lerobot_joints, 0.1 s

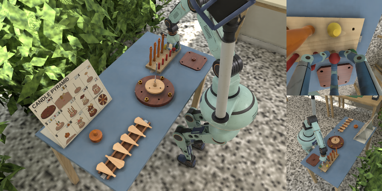R joints 26 32 102 -9 37 102, 401 -261 52, -9 -15 -98, -50 -85 18, 29, tips 0 -22 147, 19 11 147, -20 12 147. Torso joints 195. Base. Camera -169 1067 1186, 34 -55 -76, -84 -54 1
{"j1.pos": 26.2, "j2.pos": 31.8, "j3.pos": 102.4, "j4.pos": -9.2, "j5.pos": 37.3, "j6.pos": 101.7, "grip.pos": 20, "thumb_x.pos": 0.0, "thumb_y.pos": -21.8, "thumb_z.pos": 146.8, "index_x.pos": 19.1, "index_y.pos": 11.3, "index_z.pos": 147.4, "middle_x.pos": -20.4, "middle_y.pos": 11.7, "middle_z.pos": 146.8, "t1.pos": 194.6, "forward.pos": 0.0, "left.pos": 0.0, "turn_left.pos": 0.0}

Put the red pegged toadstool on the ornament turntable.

{"j1.pos": 26.2, "j2.pos": 31.8, "j3.pos": 102.4, "j4.pos": -9.2, "j5.pos": 37.3, "j6.pos": 101.8, "grip.pos": 8, "thumb_x.pos": 0.0, "thumb_y.pos": -11.7, "thumb_z.pos": 142.8, "index_x.pos": 6.1, "index_y.pos": 3.3, "index_z.pos": 140.4, "middle_x.pos": -8.4, "middle_y.pos": 4.7, "middle_z.pos": 140.8, "t1.pos": 194.6, "forward.pos": 0.0, "left.pos": 0.0, "turn_left.pos": 0.0}
